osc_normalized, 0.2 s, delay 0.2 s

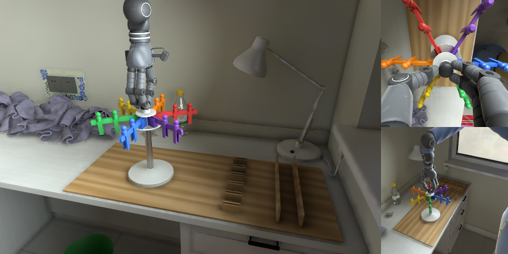R 688 -267 285, 0 0 -100, -100 5 0, 21, tips 0 -22 177, 15 22 178, -15 21 178. Base. Camera -56 -615 558, 88 24 -41, 25 -97 -1

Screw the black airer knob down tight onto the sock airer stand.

[0.000, -0.004, 0.000, 0.001, 0.010, -0.581, 0.91, 0.000, 0.000, 0.000, 0.000, 0.000, 0.000, 0.000, 0.000, 0.000, 0.000, 0.000, 0.000]
